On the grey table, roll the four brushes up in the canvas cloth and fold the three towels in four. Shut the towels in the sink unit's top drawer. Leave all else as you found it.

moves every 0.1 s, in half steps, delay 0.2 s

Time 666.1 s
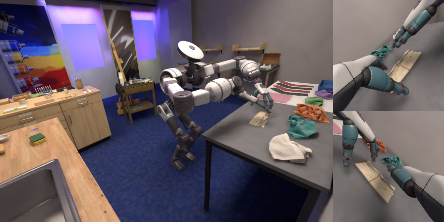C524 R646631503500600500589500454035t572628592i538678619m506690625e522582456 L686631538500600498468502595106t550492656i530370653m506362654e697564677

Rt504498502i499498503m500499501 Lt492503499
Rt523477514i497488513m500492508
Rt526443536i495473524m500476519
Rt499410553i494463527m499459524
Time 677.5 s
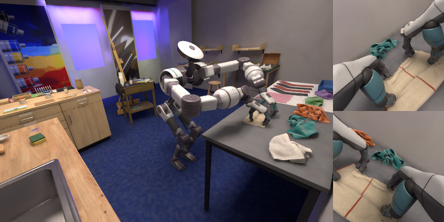C524 R662647495507600506574499433060t522518653i530597654m506601654e533590459 L692647524492600495453501588058t522481653i530403655m506402654e700567662

R500506498m500502501
Lm500499501
Rm500501501 Lt499501501
Rt500501501i500499500m500502501
Rt500505500i500497500m500499500
Rt500508500i500495500m500498500 Lm500500501
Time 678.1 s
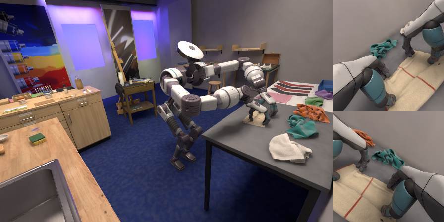C524 R662647495507600506574499433060t522519653i530597654m506601654e533590459 L692647524492600495453501588059t521482653i530403655m506401654e700567662

R500506500t500508499m500497500 Lt500502500i500498500m500498501
R498506502t500501500i500501500m500499500 L500506504t500505499i500494500m500494501
R496504504t500492500i500507500m500501500 L498506506t500506499i500494500m499491501
R494504506502500502500t499487500i500511500m500503500 L498506506m499491501
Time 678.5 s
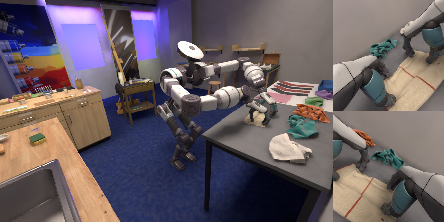C524 R662647495507600506574499433051t522526653i530593654m506601654e533590459 L692647524492600495453501588061t521483654i530402655m506401654e700567662

R494504506t499487500 L498506506t501504500i500498500m499492501e498494504
R496504504t499490500 Lm500493501
Rt500493500m500500501 L500508502t501503500m500494501
Rt500494500 L500508502
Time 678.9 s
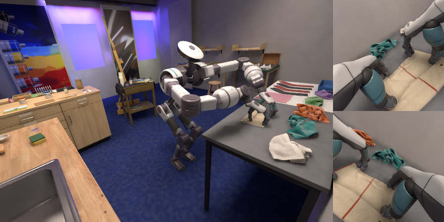C524 R660647496506600506574499433068t521515653i530603655m506605654e532590459 L691647525492600495453501588070t521487653i530396655m506396654e700567663

Rm499500501
R500506500t500497500
hold
Lt500503501m500497501
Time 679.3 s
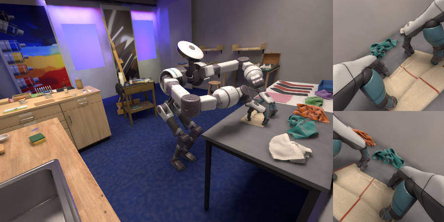C524 R660647496506600506574499433074t521510653i530604654m506605655e532590459 L691647526492600495453501588072t522488653i530396655m506394654e700567663

Rt501499500i500499500m500499500 Lt500500501i500501500
R500500498t500504500i500496500m500496500 L502502498t500495500i500504500m500503500
R502494496t500508500i500492500m500492500 L502494498t500492500i500508500m500507500
R504486496t500511500i500490500m500490500 L504486496t500490500i500510500m500511500
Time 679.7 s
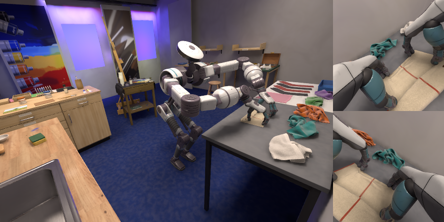C524 R660647496506600506574499433074t521510653i530604654m506605655e532590459 L691647526492600495453501588072t522488654i530396655m506394655e700567663

R504480496t500512500i500489500m500489500 L504480496t500490500i500511500m500512500
R504484502502502498500t500510500i500489500m500489500 L500486496498498502500t500491500i500510500m500511500
R503492508504504494500t500509500i500495500m500493500 L492494495496494506500t500491500i500505500m500511500
R505498512507506492500t500509500i500495500m500495500 L488500495493492508500t500497500i500505500m500505500
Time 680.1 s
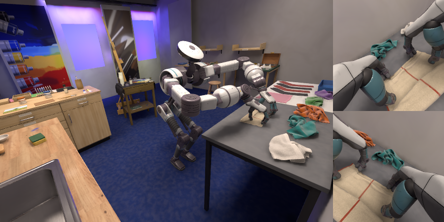C524 R661644495506600506574500433048t521523653i530591655m506592655e533589459 L692644525491599495453500588047t522476654i530409655m506407655e700566663

R505500512507506490500t501500500i500498500m500498500 L488500495491490507500t500496500i500504500m500504500
R505500512507506490500t501513497i500488498m500493498e496508500 L488500495491490507500t500492498i500505499m500503499
R503500514505506490500t500501500i500499500m500498500 L488500495493490508500t499499500i500501500m500501500
R505498514505506490500t500502500i500499500m500499500 L488500495493492508500t500498500i500501500m500501500
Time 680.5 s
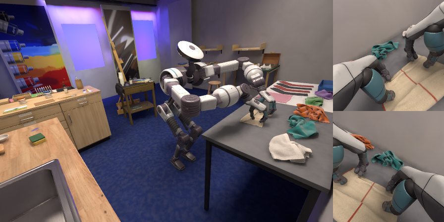C524 R662644498511599510571499430035t521530653i530585655m506585655e532591459 L690644524487599490449502586035t522470654i530415655m506415655e700567664

R505502514507506490500t499496501i500505501m500502501 L488502495491492507500t501490498i500507499m500504499
R505500512507506490500t500499500i500502500m500501500 L488502495491490509500t500501500i500501500m500501500
R503500514505506492500 L490500495493490510500t499503500i500498500m500499500
R505500514505506492500 L488498495493490508500i500496501e500498502
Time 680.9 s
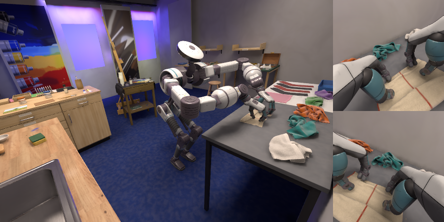C524 R663644501520597514568497426030t521533653i530583654m506583654e531594459 L687644522482597483442503582021t522461652i530421654m506419654e700570666

R505500514507506490500 L488500497493492508500e500502506
R503506510 L490506497494494506500e500508504
R500514506 L496514500
R498518504e498504502 L498518502
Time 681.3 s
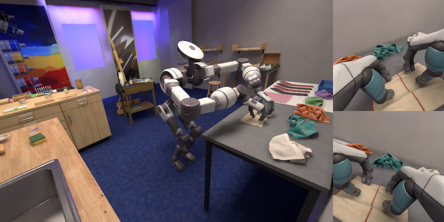C524 R665643504526595516564495423030t522533653i530583654m506583654e531598459 L684643521478595477437504578030t521467653i530417655m506417654e700571666

R498522502e498506502 L498520504
R498514500 L498514502
hold
Rt500500501 Lm500500501
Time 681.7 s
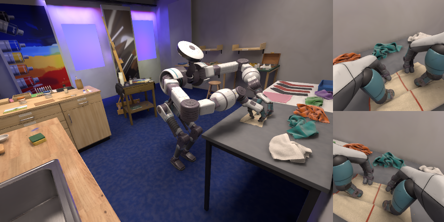C524 R664647505526595516564495423030t522533653i530583654m506583654e531598459 L684646521477594476436504577030t521467653i530417655m506417654e700571666

hold
Rt500498501i500502501m500501501 Lt500502501i500499500m500499502
R498506502t500495500i500505501m500505501 L498508502500500500500t500505501i500495500m499495502
R498506504t500491500i500508500m500510501 L496510504498500498500t500508500i500492500m499490501
R498506506t500490500i500509500m499514501 L496510506t500510500i500490500m499485501
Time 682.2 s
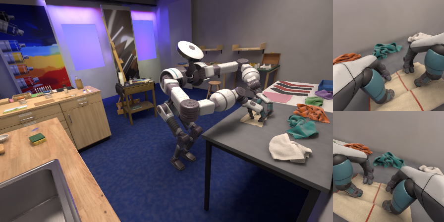C524 R664647505527595516564495424032t521532654i530585655m506584654e531599459 L684646522478595476436505577031t521468653i530416655m506417654e700572667

R498506504m499514501 L496510506m500485501
R498506504i500503500m499512501 L496510504t500508500m500487501
R496506504t500497500 L496510504t500507500m500491501
R496506504t500497499m500506501 L496508506502500502500t500508500
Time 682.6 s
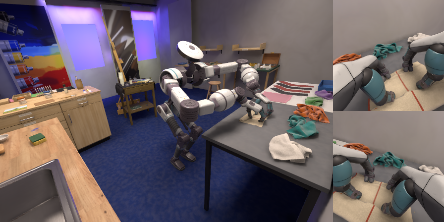C524 R663647506527595516564495423051t521523654i530594655m506595654e531599459 L683646523479594474436507577048t522474653i530406655m506405654e700573668

R498506504 L496508506t499508501
R498506502t500498500m500502502 Lm500498502
Rt500502500i500498500m500502501 Lt499499500i500502500m500498501
R500506500t500508500i500495499m500498500 Lt500492499i500505499m500502500
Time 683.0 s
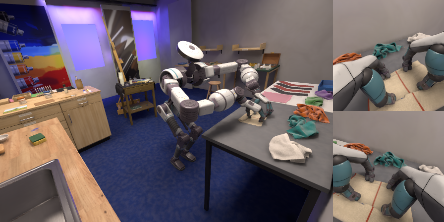C524 R663647507527595516564495423056t521520653i530595655m506600654e530599459 L682646524479594475436506577057t522480653i530405655m506399654e700573669

Rt501513499i500492499m500496499 Lt500486498i500509499m500504499
Rt500498500i500503500m500495500 Lt501486498i500508499m500505499
Rm500494500 Lt500506501i500495501m500506501
Rm500493501 L498508502i500492501m499507501
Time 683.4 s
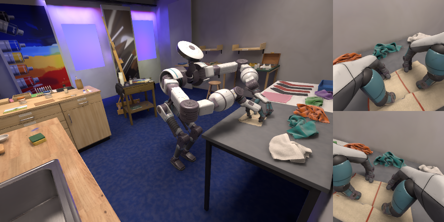C524 R662647507527595516564494423047t522528653i530589654m506600654e530599459 L682646524479594475436507577047t522473652i530410654m506400654e700573669

R500498500i500501500m500493500 L498502502t499510501
R500490500m499493500 L500494502m499508500
R500474496e498480496 L502478502
R498458494m500501500e498470496 L506460502m500502500
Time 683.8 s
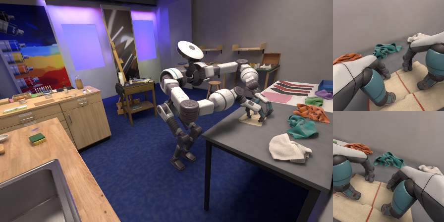C524 R662647507527595516564495424053t521522653i530595654m506595655e530599459 L682646524480594474436507577053t522478653i530406655m506403655e700573669

R498462496m500503500 L504464502m501498500
Lm501497500
L500500498
hold
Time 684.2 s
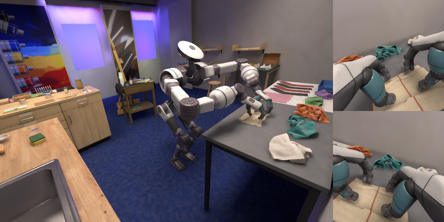C524 R662640506527595516564495423052t521521653i530595654m506593655e530595459 L683640524479594475436506577051t521479653i530406655m505408655e699570670

R500500498
hold
hold
R500498500
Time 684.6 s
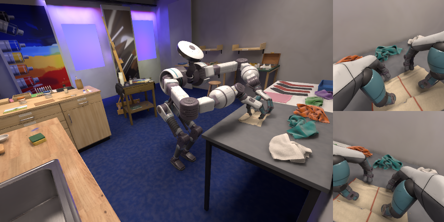C524 R662640506526595516564496423053t521521653i530595654m505594655e530595459 L683640524479594475436506577053t521479653i530406655m506406655e699570670

hold
hold
hold
R494490498496490504500t500498500i500502500m500503500 L502488504504510494500t500502500i500498500m500498500
R490478497491480507500t500494500i500506500m500506500 L503478510507518490500t500505500i500494500m500494500
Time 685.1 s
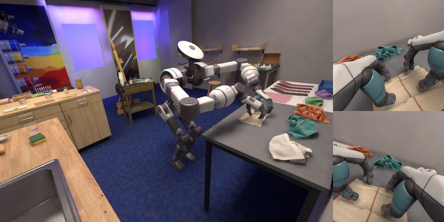C524 R662640506526595516564495423053t521521653i530595654m505594655e530595459 L683640524479594475436506577053t521479653i530406655m506406655e699570670

R484472499489476509500t500491500i500509500m500509500 L503472516507522486500t500508500i500491500m500491500
R478478502489476511500t500489500i500511500m500510500 L500478522509522487500t500510500i500490500m500490500
R472480504489476511500t500489500i500511500m500511500 L500480526509524487500t500511500i500490500m500490500
R468484506489476509500t500489500i500511500m500511500e476466492 L498482532509524489500t500512500i500490500m500489500e494486524
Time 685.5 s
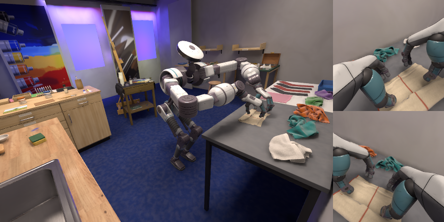C524 R659635506518598513575495435071t521512653i530604655m505604655e528589457 L683635527484597483448506585070t521486653i530396655m506397655e698568672

R461486509489476509500t500489500i500510500m500511500 L497484540507522488500t500512500i500489500m500489500e490490533
R455486513489476509500t500489500i500510500m501511500 L495486546507522488500t500511500i500489500m500489500
R451488516489476509500t500489500i500510500m501510500 L490490551509522489500t500511500i500490500m500490500
R445496518489476511500t500490499m500510499 L490494555509522487500t500510499m500490499
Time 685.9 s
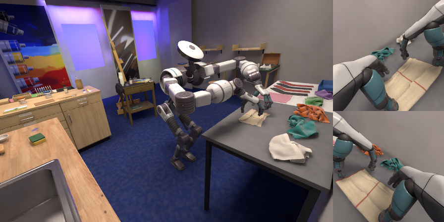C524 R652632507510599508585496447096t521500653i530617655m505617655e524584457 L683632534490599489462506592095t521500653i530384655m506384655e697566677

R449496518491478509500t501492499i500506500m500508500 L490496551507520488500t501508498i500492498m500491499
R453496517493482508500i500505499 L491498547507516492500
R463498513496488506500 L493500538506512494500m500497500
R473500508496492506500 L496500526504508496500i500499500
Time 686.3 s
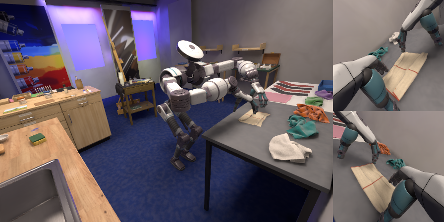C524 R639631511503600502593498463119t522486652i530629654m506629655e516579455 L681631547498600496477503597119t522512652i530372654m506371654e693568688

R488502503 L497500512502504498500
hold
R500500500
hold
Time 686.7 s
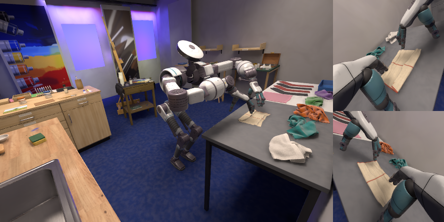C524 R636631512500600500594500467119t522486652i530630654m506630655e514578455 L681631550500600498481502598119t522513651i530370653m506370654e692569691

Lt500499501
Lt515490504i501493497m500497500
Lt555457498i502482492m500487497
Lt572421477i505465479m500468493
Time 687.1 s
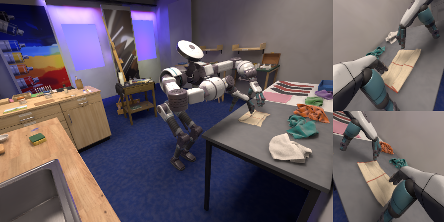C524 R636631512500600500594500467119t522486652i530630654m506630655e514578455 L681631550500600498481502598119t526511653i530369653m506369654e692569691

Lt550398452i506463471m500456482
Lt495400443m500461477
Lt481439461m501476481
Lt476473485i501494492m501488489
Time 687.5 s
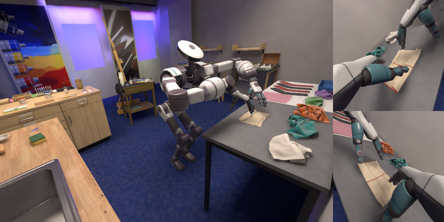C524 R636631512500600500594500467119t522486652i530630654m506630655e514578455 L681631550500600498481502598067t602418619i536332630m506328641e692569691

Lt487493498
Lt492496500
Rt517509503i501507497m500503499
Rt553541499i502521490m500518497 Li501496495
